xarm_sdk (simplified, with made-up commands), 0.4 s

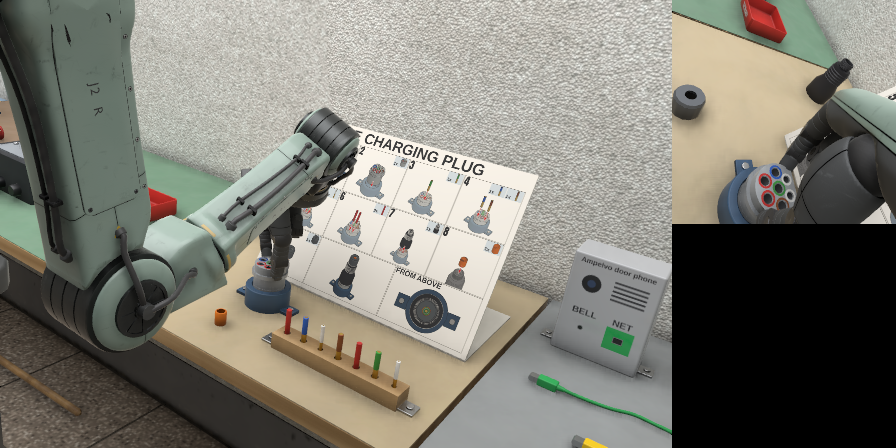R 523 26 77, -1 1 -100, 71 70 0, 27, tips 19 23 148, 19 86 150, 8 54 76, -14 51 68. Camera -284 -412 504, 86 36 -36, 42 -90 12
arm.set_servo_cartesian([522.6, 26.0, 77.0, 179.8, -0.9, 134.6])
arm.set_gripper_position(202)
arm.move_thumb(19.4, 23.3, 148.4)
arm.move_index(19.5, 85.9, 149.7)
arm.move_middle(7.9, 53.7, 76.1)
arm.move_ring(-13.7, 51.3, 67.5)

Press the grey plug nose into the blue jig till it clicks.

arm.set_servo_cartesian([522.3, 26.1, 66.9, 179.8, -0.9, 134.6])
arm.set_gripper_position(91)
arm.move_thumb(23.5, 66.3, 133.5)
arm.move_index(26.9, 43.8, 133.3)
arm.move_middle(7.9, 53.2, 76.3)
arm.move_ring(-13.7, 51.8, 67.6)
